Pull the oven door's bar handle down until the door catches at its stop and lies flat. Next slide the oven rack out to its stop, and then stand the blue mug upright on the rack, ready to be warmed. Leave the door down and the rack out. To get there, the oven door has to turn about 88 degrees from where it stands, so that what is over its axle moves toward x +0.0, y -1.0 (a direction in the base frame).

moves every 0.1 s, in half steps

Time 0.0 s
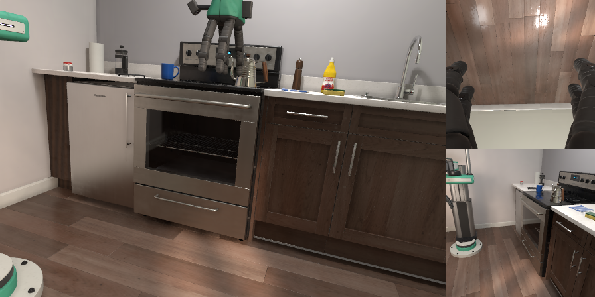C514 R502495411500600500532500595126t518426647i518574647m482574647r482426647e479433419

Rt500501500i500499500m500499500r500501500
R495500520499500497500t500509500i500491500m500491500r500509500
R489500551500500493500t500512500i500488500m500488500r500512500
R482498580500500488500t500511500i500489500m500489500r500511500
R480498595499500486500t500508499i500490499m500490499r500510499
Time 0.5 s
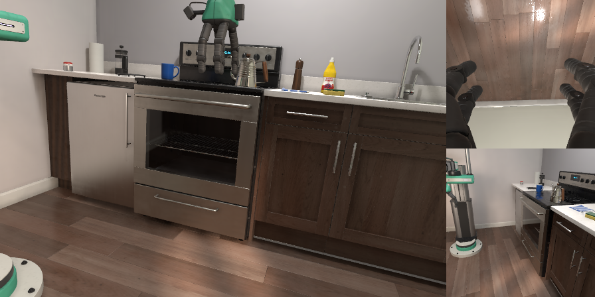C514 R500495423506600500532498595106t518439647i518561647m482561647r482439647e473433428

R476498602501500487500t500506500i500489500m500489500r500511500
R477496604503500486500t500505500i500489500m500489500r500511500
R478496603506500485500t500506500i500488500m500488500r500512500
R478494603508500486500t500507500i500489500m500489500r500511500
R479494601510498487500t500508500i500489500m500489500r500511500
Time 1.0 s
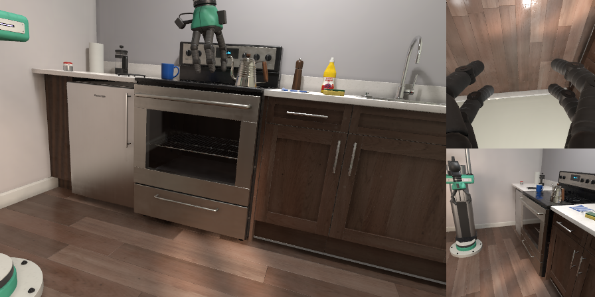C514 R495494449518598503531492595082t518448647i518546647m482546647r482454647e459433452

R478494603512498486500t500508500i500488500m500488500r500512500
R479494601513500489500t500509500i500488500m500488500r500512500
R478492603515500490500t500509500i500495500m500495500r500505500
R479490601517498491500t500509500i500495500m500495500r500505500
R477490600517496494500t500504500i500498500m500498500r500502500
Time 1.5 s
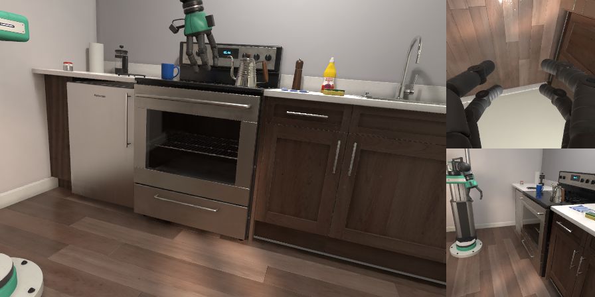C514 R489491481529594517528475593054t518462647i518533647m482533647r482467647e447433470

R479490601518496497500t500509498i500483496m500483496r500517496
R479490601518498497500t500504500i500499500m500499500r500501500
R479488601518498497500t500505500
R479488601517498498500
R479488601516498500500
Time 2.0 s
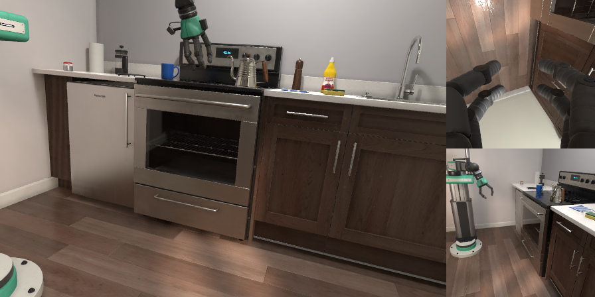C514 R483489509531590532525460588045t518469646i518530647m482530647r482470647e440433487

R479488601516496500500
R479488601516496500500
R481490602516498500500
R481490602515498502500
R479488601513498501500
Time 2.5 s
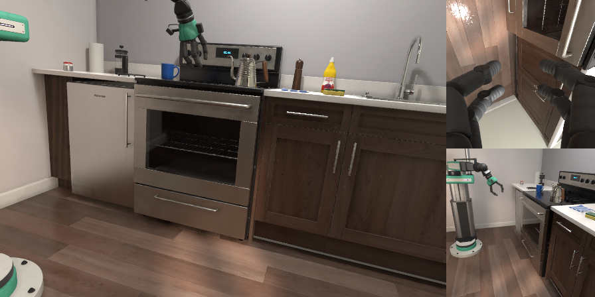C514 R477486538529585545524448582046t518469646i518531647m482531647r482469647e435434504

R479486601513496501500
R479486601512496502500
R482488600512498502500
R481488602512498500500
R479488601511498501500
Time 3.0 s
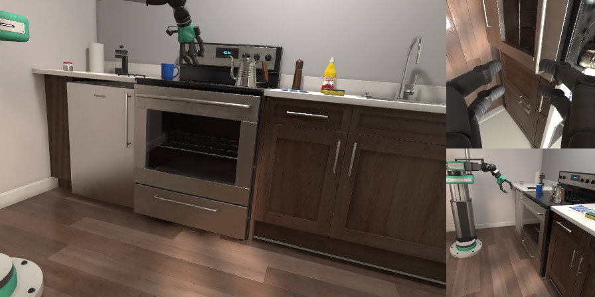C514 R472482566527579554523440577046t518469646i518531647m482531647r482469647e431433523

R478488603512498502500
R481488602512496502500
R481488602511496501500
R480486599511498501500
R478486598512498502500
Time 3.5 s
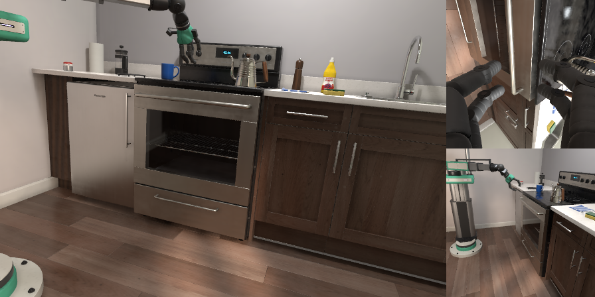C514 R466479594524574563522433570046t518469646i518531647m482531647r482469647e429434543

R482486589510498503500
R487490575508498502500
R490492550506498501500
R495496520
hold
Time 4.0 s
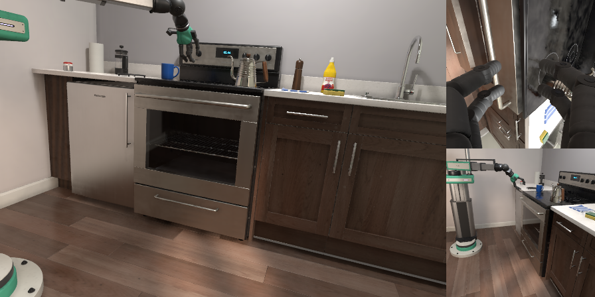C514 R463477608522571567522430567046t518469646i518531647m482531647r482469647e427433556

R501500498
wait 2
R500502500
R500506500
R500516500e501516498
R500528500e500528500
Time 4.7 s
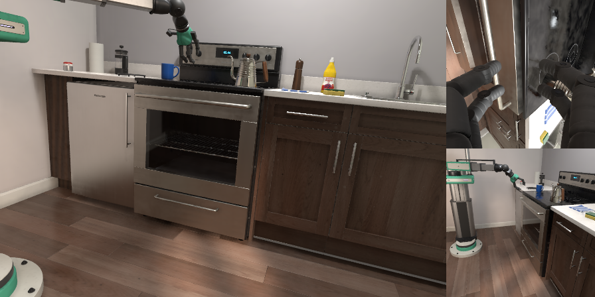C514 R463478608522571567522429567046t518469646i518531647m482531647r482469647e427435556

R500538500e500538500
R500546500e502542501
R500554500e502544504
R500556500e504544505
R500554500e502544504
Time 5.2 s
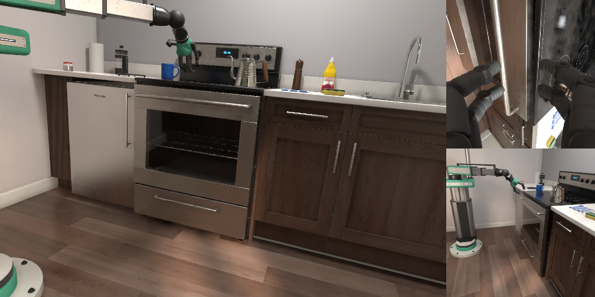C514 R463491608522572566523430568046t518469646i518531647m482531647r482469647e428446556

R500550500e502544501
R500552500e502544501
R500552500e502544501
R500550500e502544501
R500550500e500544500
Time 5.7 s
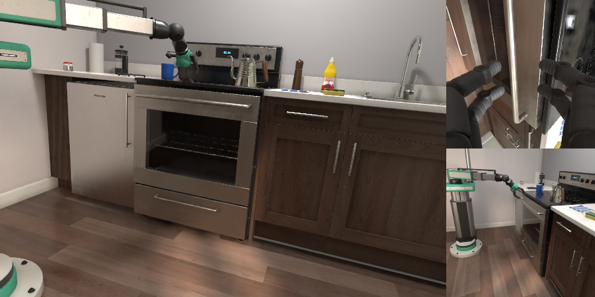C514 R463503608522572566523431568046t518469646i518531647m482531647r482469647e428459556

R500552500e502544501
R500550500e502544501
R500552500e502544501
R500552500e502544501
R500550500e500544500
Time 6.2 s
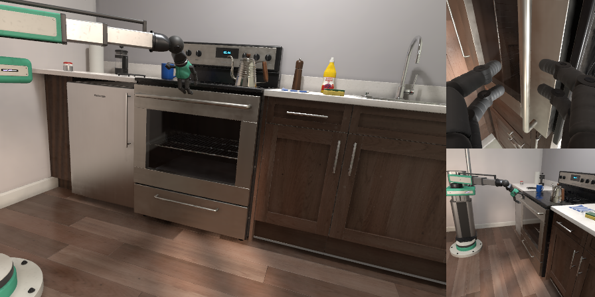C514 R463516608522572566523431569046t518469646i518531647m482531647r482469647e428471556

R500548500e500544500
R500550500e502544501
R500548500e500544500
R500542500e499544497
R500530500e499536495
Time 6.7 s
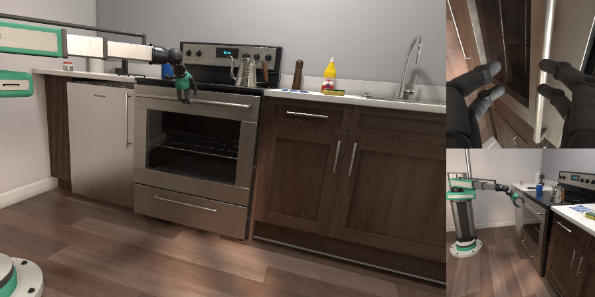C514 R463528608522571567522430568046t518469646i518531647m482531647r482469647e428484556

R500516500e499518497
hold
hold
hold
R500504500
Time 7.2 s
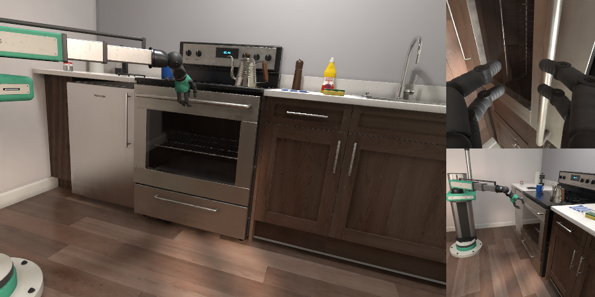C514 R463530608522571567522429567046t518469646i518531647m482531647r482469647e427486556

R500510500e500510500
R500518500e500518500
R500526500e500526500
R500534500e500534500
R500542500e502540501
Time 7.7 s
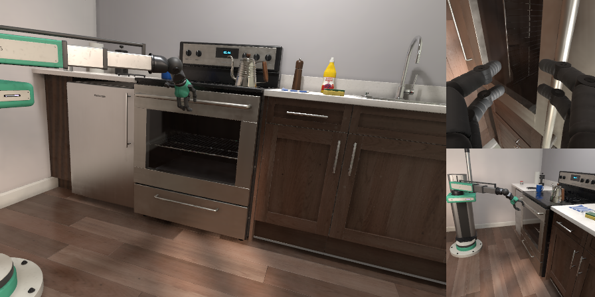C514 R463537608522571567522429567046t518469646i518531647m482531647r482469647e427492556

R500548500e502544501
R500556500e504544505
R500556500e504544505
R500552500e502544504
R500552500e502544501
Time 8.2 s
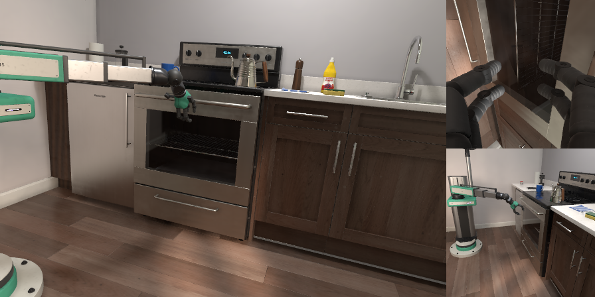C514 R463550608522572566523431568046t518469646i518531647m482531647r482469647e428504556

R500550500e502544501
R500550500e502544501
R500550500e502544501
R500550500e502544501
R500550500e502544501
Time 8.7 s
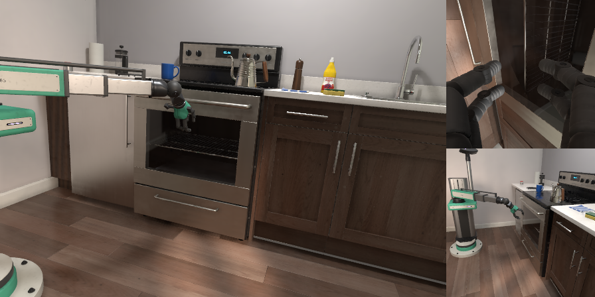C514 R463562608522572566523431568046t518469646i518531647m482531647r482469647e428517556

R500550500e502544501
R500550500e502544501
R500550500e502544501
R500550500e502544501
R500550500e502544501
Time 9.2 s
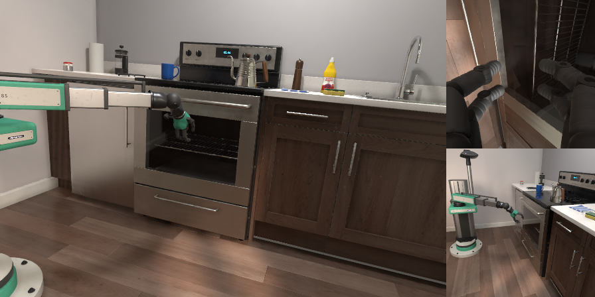C514 R463574608522572566523430568046t518469646i518531647m482531647r482469647e428529556

R500550500e502544501
R500552500e502544501
R500552500e502544501
R500552500e502544501
R500550500e502544501
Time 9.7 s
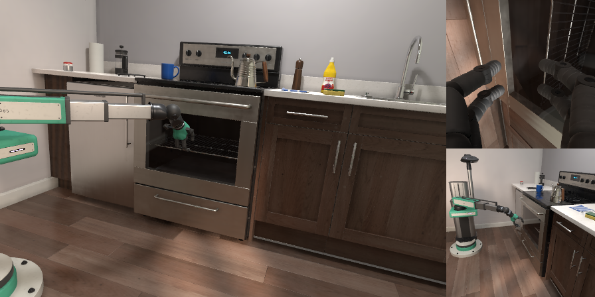C514 R463587608522572566523431568046t518469646i518531647m482531647r482469647e428542556

R500550500e502544501
R500550500e502544501
R500552500e502544501
R500550500e502544501
R500546500e501544498
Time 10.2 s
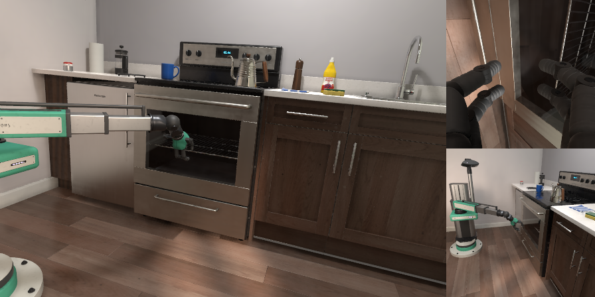C514 R463600608522572566523430568046t518469646i518531647m482531647r482469647e428554556

R500542500e500544496
R500534500e500538496
R500524500e499526497
R500512500e501514498
R500504500
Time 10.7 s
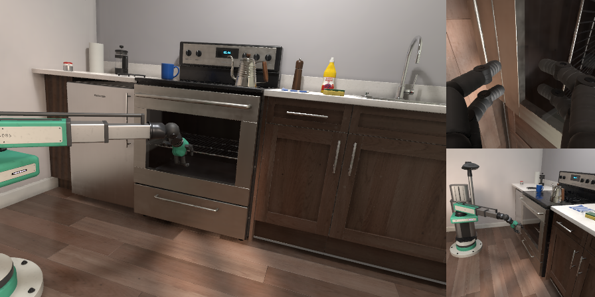C514 R463607608522571567522429567046t518469646i518531647m482531647r482469647e427563556

hold
hold
hold
R502484501511500497500
R502466501523500492500
R501452503528500491500
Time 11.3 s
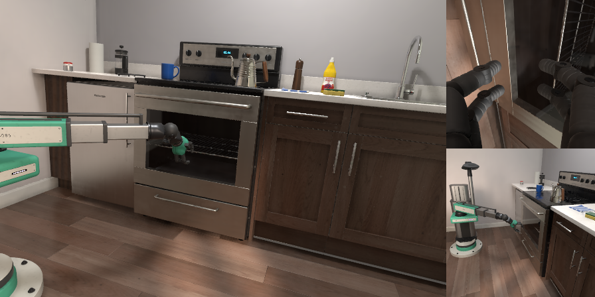C514 R464603609524565572520424561046t518469646i518531647m482531647r482469647e426563553

R500446504532500488500
R501440505534500489500
R502434504536500489500
R502432504536500489500
R501430505535500488500
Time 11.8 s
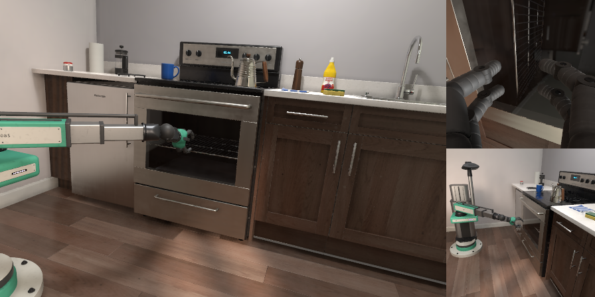C514 R464584610530534589511406532046t518469646i518531647m482531647r482469647e423563546

R501428505535500488500
R501426505536500489500
R503426506536500489500
R502426508535500488500
R502424508535500488500
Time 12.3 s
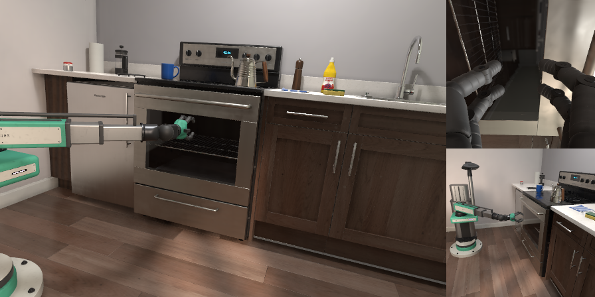C514 R465563612532500595500400500046t518469646i518531647m482531647r482469647e422563544

R501424510536500489500
R503424511536500489500
R504424514536498489500
R504426516535498488500
R507430525535500488500
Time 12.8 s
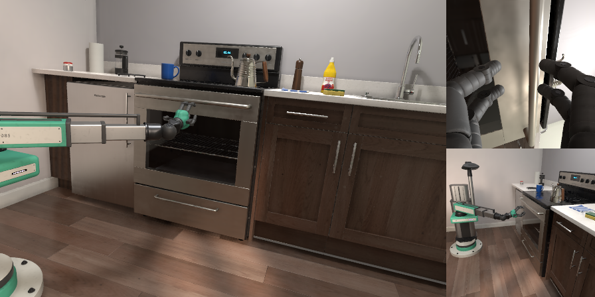C514 R466543616530467590490406469046t518469646i518531647m482531647r482469647e425563549

R514442545529500489500
R520458562523500492500
R521466565517500494500
R517470556516500496500
R515474546515500495500
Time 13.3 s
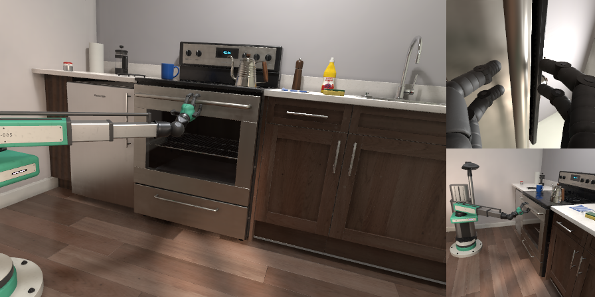C514 R470532629528450582484413453046t518469646i518531647m482531647r482469647e432563566

R511478536512500495500
R506488522
R501496505503500499500
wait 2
Rt500504500i500495500m500495500r500505500
hold
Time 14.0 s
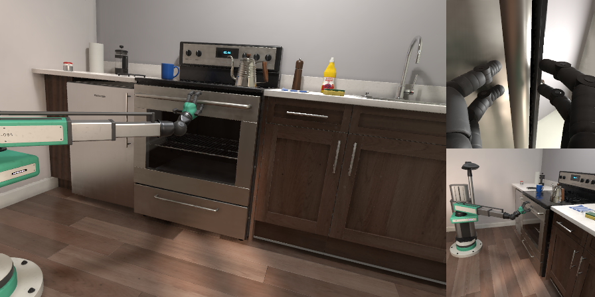C514 R472529634527445579483416448044t518470646i518530647m482530647r482470647e434563572

Rt500505500i500494500m500494500r500506500
Rt500504500i500494500m500494500r500506500
Rt500504500i500494500m500494500r500506500
Rt500504500i500494500m500494500r500506500
Rt500504500i500494500m500494500r500506500
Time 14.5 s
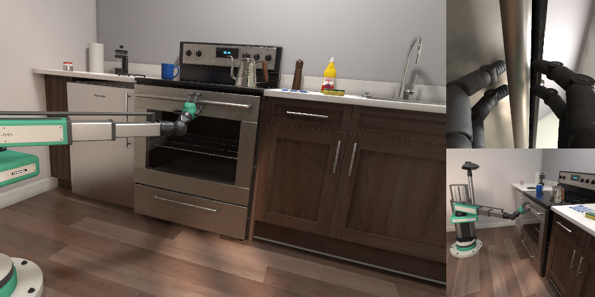C514 R472529634527445579483416448028t518477646i518521647m482521647r482479647e434563572

Rt500504501i500494500m500494500r500506500
Rt500504501i500494500m500494500r500506500
Rt500505500i500494500m500494500r500506500
Rt500506500i500494500m500494500r500506500
Rt500506500i500494500m500494500r500506500
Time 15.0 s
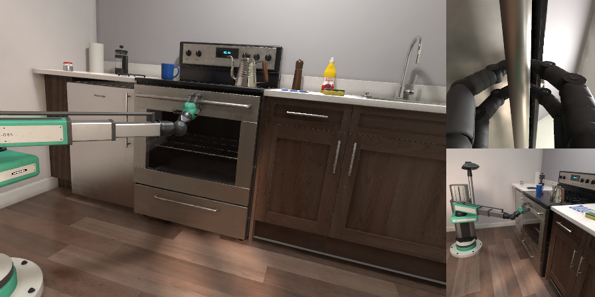C514 R472529634527445579483416448013t518484647i518513647m482513647r482487647e434563572

Rt500506500i500494500m500494500r500506500
Rt500506500i500494500m500494500r500506500
Rt500506500i500495500m500495500r500505500
Rt500506499
R498500499t500505498i500493497m500492497r500508497
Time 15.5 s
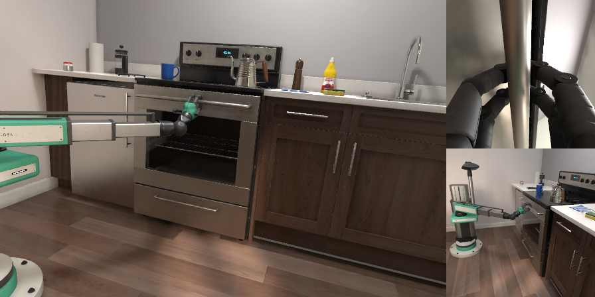C514 R472529634527445579483416448000t518492647i518506648m482507648r482493648e434563572

R495500488t500515493i500478488m500477488r500523488
R491502472t500509496i500485493m500485493r500515493
R484508452497500501500t500504498i500494498m500492497r500508497
R476512429494498503500m500494497r500506497
R468518403488498505500t500520490i500482489m500479487r500525486
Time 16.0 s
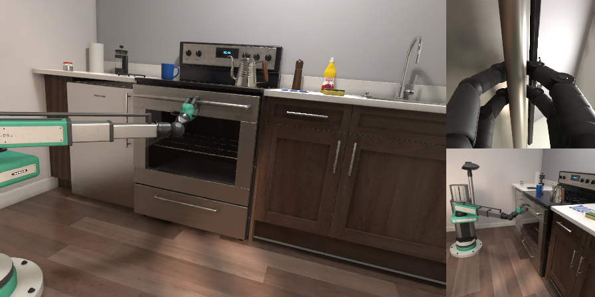C514 R469531626527447581483415450000t518487649i518502646m482504647r482492649e431563564

R464524390485500505500t500532481i500467474m500464473r500540471
R463532384483500506500t500538475i500459465m500458465r500547461
R463538387480500507500i500461467r500546462
R464544390478498506500t500534477
R465548392477498508500r500545463
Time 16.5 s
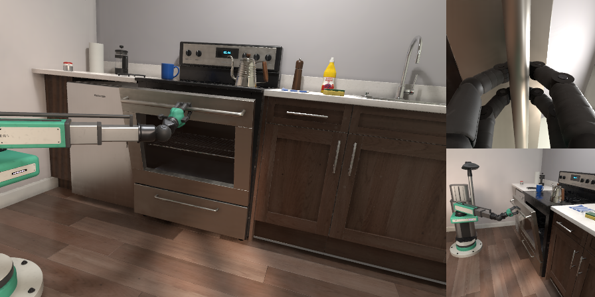C514 R461540600529462588488407464000t518492647i518501645m482503645r482494647e419563536

R466554398474500508500
R467558401472500509500
R470564404470498508500
R469566409469498510500
R472570412469500510500
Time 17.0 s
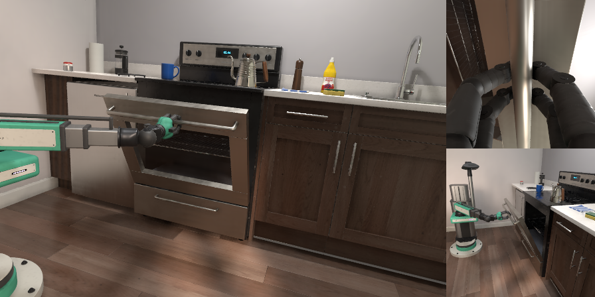C514 R452555575531487594496401488000t518493646i518502645m482503645r482494647e409563511

R473572415466500511500
R475576419466500511500
R476578422464500511500
R475578426464498511500
R477578432464498511500
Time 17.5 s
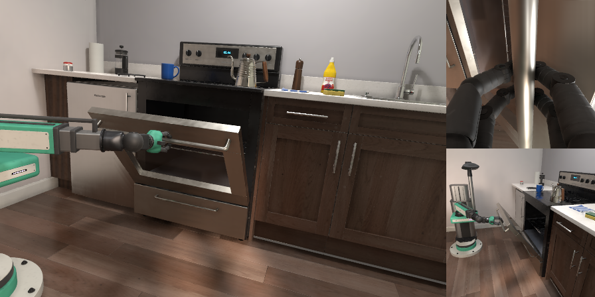C514 R446573556531516593506401515000t518493646i518502645m482503645r482494647e402563494

R479578435464500511500
R479576440464500511500
R482576446463500513500t500529481i500463471m500462470r500542467
R485572450464500511500t500523486i500470479m500469479r500534476
R486564455465500510500t500516490i500479486m500478486r500526483
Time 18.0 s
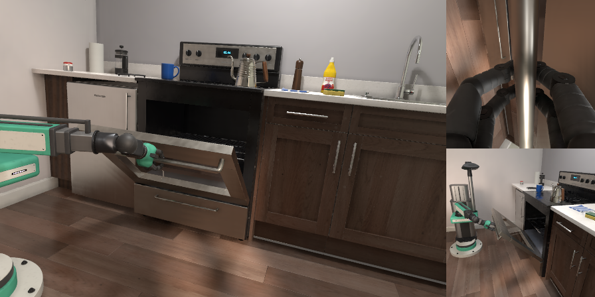C514 R441593541527549583516413546000t518493646i518502645m482503645r482494647e399563488

R489554464469500510500t500509494i500488493m500487492r500516490
R494532478481500505500t500502498i500498499m500497498r500506496
Rt500500499i500499500m500498499r500504498
Rr500504498
hold
R499502497t500508496i500487494m500487493r500513493
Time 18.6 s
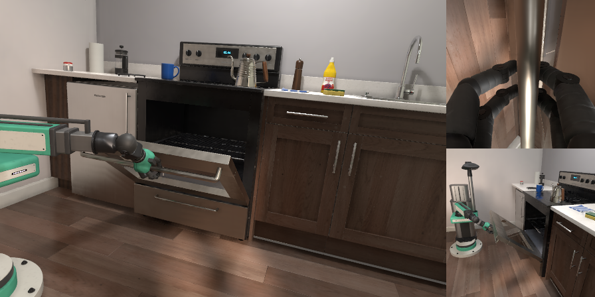C514 R439603535525564572520423561000t518492645i518506646m482507646r482494646e399563489

R499510497t500519488i500471481m500471480r500528480e501508498
R499524497t500528480i500459466m500460466r500539466e501524498
R498540496t500521486i500466475m500467475r500532475e501536498
R499550495t500513492i500474484m500475484r500523484e501544498
R499558495t500506496i500483491m500485491r500514491e503544502
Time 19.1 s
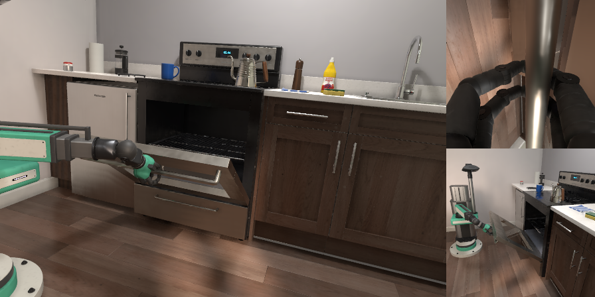C514 R439610535525565572521424561000t518496643i518505645m482505644r482496644e399570489

R499556497t500499500i500493497m500494497r500505497e502544501
R499554497t500496501i500500501m500501500r500499500e503544499
R501550498t500497501e501544498
R501550498i500499500e501544498
R500548500t500511495i500481490m500484491r500516491e501544498
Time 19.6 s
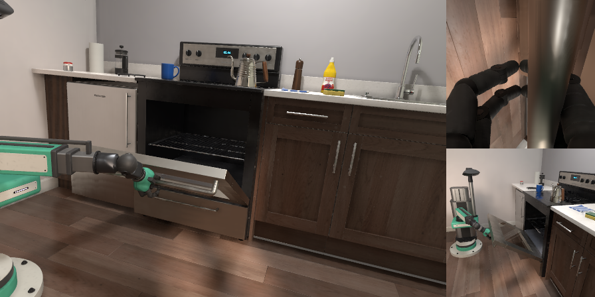C514 R439622534524566571521425563000t518491644i518507646m482507644r482493645e399583489

R500542500t500523486i500466475m500469477r500530477e499544497
R500530500t500528482i500461468m500464469r500536469e499538495
Rt500521487i500469477m500471479r500529479
Rt500514492i500477485m500479487r500521487
Rt500507496i500486492m500487494r500513494
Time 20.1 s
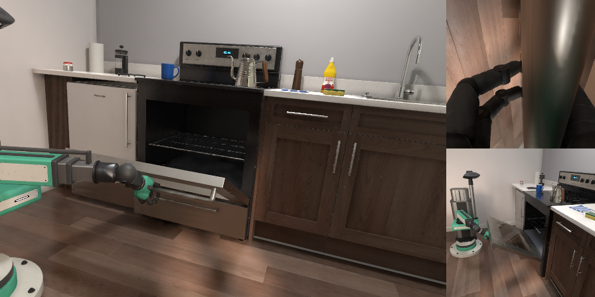C514 R439630534524565572521424562000t518494643i518504644m482505642r482495642e399590489

Rt500500499i500496498m500496499r500504499
Rt500496501i500502501m500501502r500498502
Rt500496501
R498500496t500497501i500503501m500501501r500498501
R494502483499500502500t500484506i500517506m500517506r500483506
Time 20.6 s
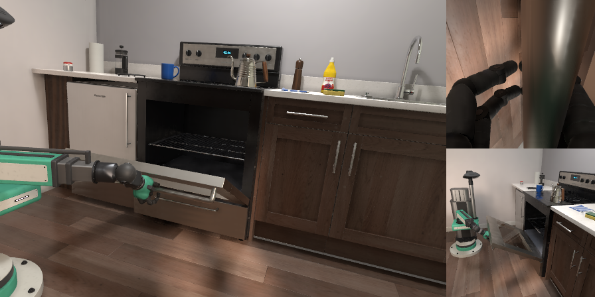C514 R438630534525565572520424561002t518489644i518507645m482508645r482492645e399590488

R489504466t500460508i500548508m500546508r500451508
R486506455497500501500t500438501i500561502m500566501r500437502
R484504452497500501500t500450496i500556493m500558493r500446495
R483504449497500501500i500539487m500540487r500470493
R483504449497500501500t500492497i500522490m500520490r500489496
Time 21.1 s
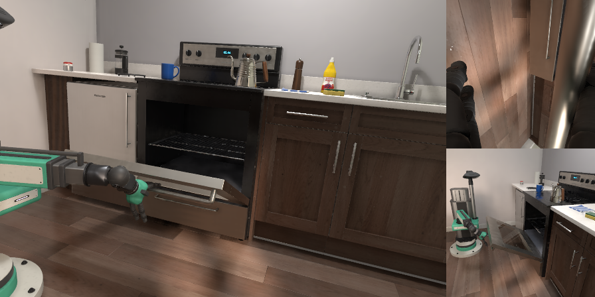C514 R435632522524568570522426564126t518424647i518583643m482584643r482423647e396590480

R483504449497498501500t500499499m500509495r500499499
R484504452497500501500i500501499m500501500
R486506453497500501500t500501500i500491504m500493503r500500499
R486506455497500501500i500486507m500486507r500498498
R491506472497500501500i500484507m500482508r500496497
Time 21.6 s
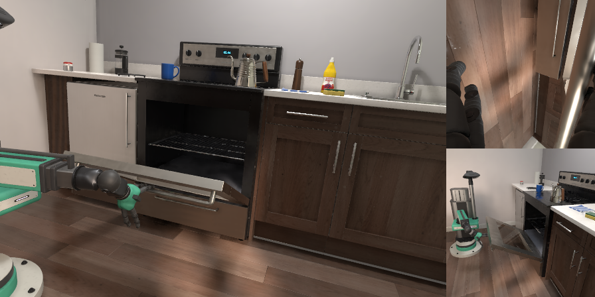C514 R431632510523569569522428565126t519425646i518590638m482590639r482430650e392590471

Rt500501500i500481508m500480508r500496497
Ri500480508m500480508r500496497
Ri500481507m500481507r500496497
Rt500501500i500482506m500481506r500496496
Ri500483506m500482506
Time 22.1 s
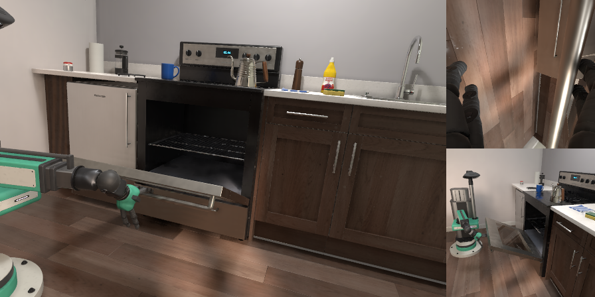C514 R431633510523569568522428566126t518426646i518576644m482576644r482429650e392590470

R499506495i500485506m500484506
R499514495r500497498e500514496
R500526496i500488505m500487505e499524497
R499536497e501534498
R501546498m500489504e502540501
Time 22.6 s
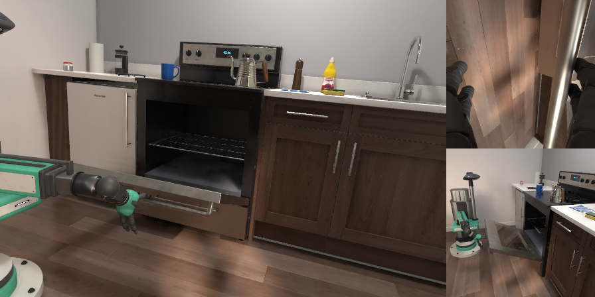C514 R430638509523569569522427565126t518426646i518571648m482571647r482426647e391595470

R501554498i500491503m500490504e502544504
R501562498i500492503m500492503e503544506
R500558500i500494502m500493503e503544506
R500556500i500495502m500494502e502544504
R500554500i500496502m500496502e501544503
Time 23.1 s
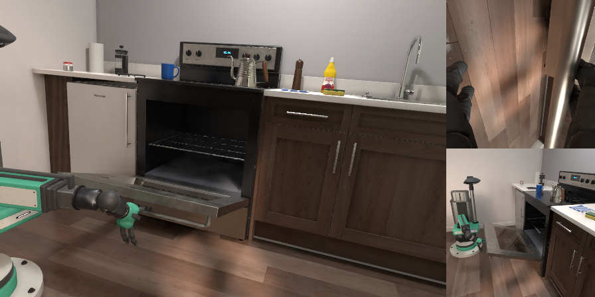C514 R430652509523570568522429567126t518426646i518569648m482569648r482426647e392608470

R500554500i500497501e501544503
R500556500i500498501m500497501e502544504
R500556500i500498501m500497501e502544504
R502554501i500499501m500497501e502544504
R502554501i500499501m500498501e503544502
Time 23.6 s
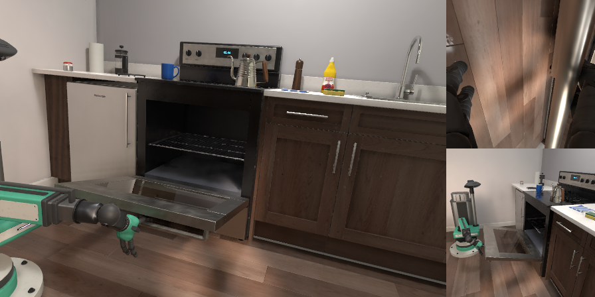C514 R430665509523570567522429567126t518426646i518573648m482572648r482426647e392620470

R500552500i500498501m500498501e503544502
R500554500i500497501m500498501e502544504
R502554501e502544504
R502554501i500497501m500498501e502544504
R500552500i500498500m500498500e502544504
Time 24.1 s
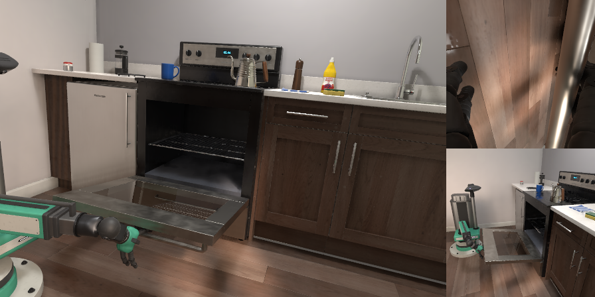C514 R430677509523570567522429567126t518426646i518573647m482574647r482426647e392633470

R500554500e502544504
R502552501e502544504
R502552501e502544504
R500550500e502544501
R500542500e501544498
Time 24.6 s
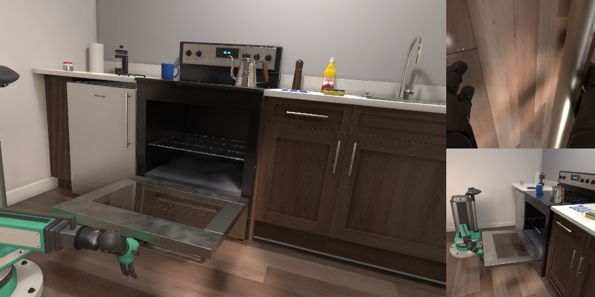C514 R430689509523570568522428566126t518426646i518575646m482575646r482426647e392645470

R500532500e501534498
R500518500m500496502e500518500
Ri500496502
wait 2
Rm500494503
R499504497497500501500i500495503
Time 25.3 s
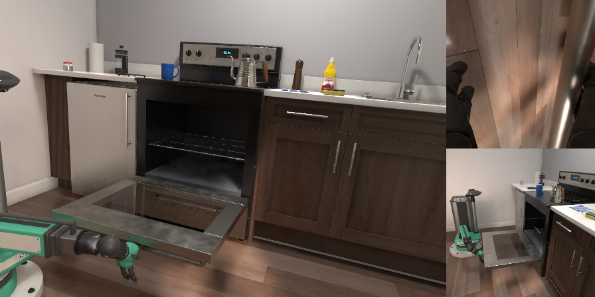C514 R430692509523569568522428566126t518426646i518575646m482575646r482426647e391650470

R499508495
R498510492495500501500i500493503m500492503
R500500500500500500500i500490504m500490504
Ri500486506m500487506
Ri500487505m500488505
